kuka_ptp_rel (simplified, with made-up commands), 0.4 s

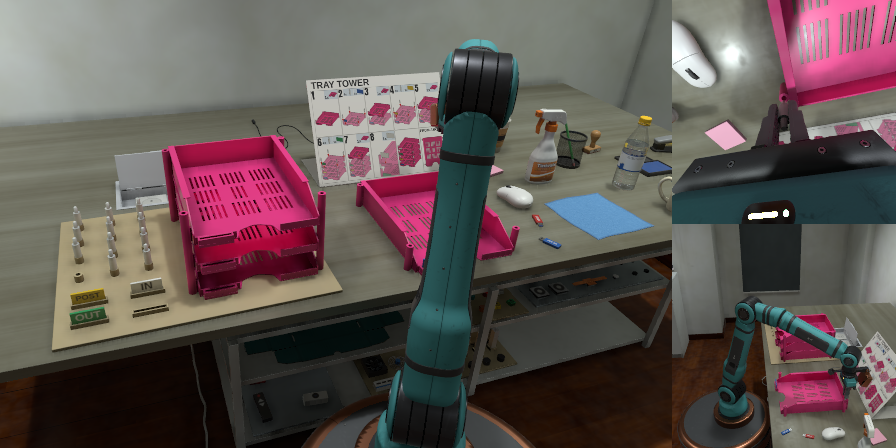R joints 40 11 97 0 72 -32, 594 -444 111, 0 0 -100, 14 99 0, 14. Camera -483 514 734, 75 -41 -52, -46 -89 4

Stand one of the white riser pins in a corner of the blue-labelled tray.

PTP_REL {A1 0.07, A2 0.31, A3 0.74, A4 0.00, A5 -1.04, A6 -0.07}
GRIP(0.0)
